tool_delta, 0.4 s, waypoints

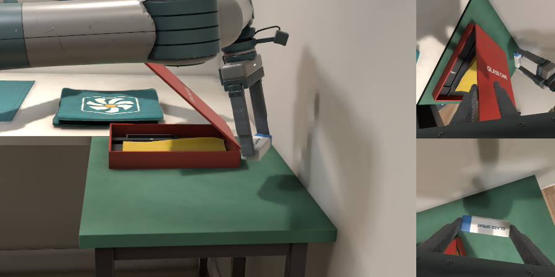R 112 364 1166, 23 97 -7, -32 1 -95, 110. L -82 269 1425, 20 71 -67, 66 -60 -44, 38. Base. Camera 1255, 1 30 95, 100 -4 0

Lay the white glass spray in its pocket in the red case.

R464564491490500540492 L541549488494501472499 B500500500
